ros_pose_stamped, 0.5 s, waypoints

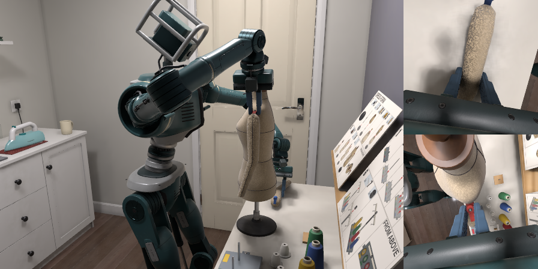R 388 -147 1242, 0 24 -97, 100 7 2, 14. L 414 209 815, 1 -33 -94, -100 -5 1, 33. Base. Camera 607 -1141 1437, -36 90 -26, 93 36 -2
right_pose: {position: {x: 0.3881, y: -0.1468, z: 1.2419}, orientation: {x: -0.678, y: -0.725, z: -0.090, w: 0.081}}
right_gripper: {position: 0.0138}
left_pose: {position: {x: 0.4138, y: 0.2090, z: 0.8147}, orientation: {x: 0.716, y: -0.678, z: 0.121, w: 0.118}}
left_gripper: {position: 0.0327}
base: {forward: 0.0000, left: 0.0000, turn_left: 0.000}

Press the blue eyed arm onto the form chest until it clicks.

right_pose: {position: {x: 0.3890, y: -0.1454, z: 1.2421}, orientation: {x: -0.678, y: -0.726, z: -0.085, w: 0.081}}
right_gripper: {position: 0.0358}
left_pose: {position: {x: 0.4100, y: 0.2019, z: 0.8817}, orientation: {x: 0.682, y: -0.698, z: 0.125, w: 0.178}}
left_gripper: {position: 0.0238}
base: {forward: 0.0000, left: 0.0001, turn_left: 0.000}
